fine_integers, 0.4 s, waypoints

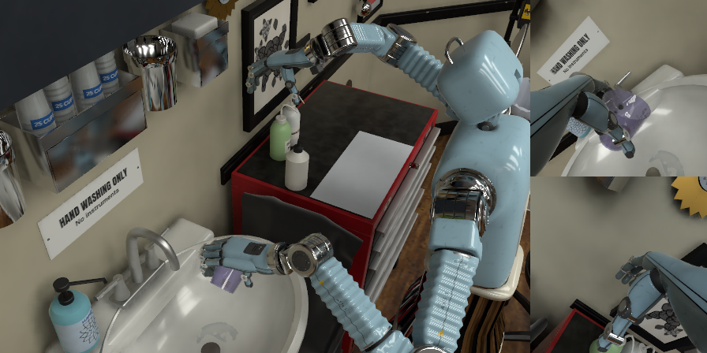R 598 -14 311, 0 0 -100, 100 0 0, 108, tips 16 23 126, 25 155 127, 7 155 127, -11 156 122, -28 156 103. L 473 409 98, 14 3 -99, -99 -5 -15, 71, tips 16 -44 128, 25 -132 127, 6 -131 127, -11 -127 122, -28 -128 107. Camera 40 1053 988, 37 -69 -62, -87 -49 1
59829,-1351,31074,-22209,-22212,21,10800,1608,2282,12634,2492,15526,12730,655,15508,12731,-1141,15581,12247,-2803,15589,10297,47255,40941,9822,-21836,20826,-1268,7114,1603,-4399,12804,2462,-13194,12743,641,-13131,12738,-1120,-12660,12235,-2768,-12839,10658

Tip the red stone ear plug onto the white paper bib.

59830,-1345,31071,-22210,-22213,13,10800,1608,2282,12635,2493,15526,12730,655,15507,12731,-1141,15580,12247,-2803,15589,10297,47886,34414,9865,-19040,24208,-2067,5598,1609,-5149,12903,2410,-12407,12743,651,-12659,12729,-1113,-12514,12232,-2762,-12824,10661
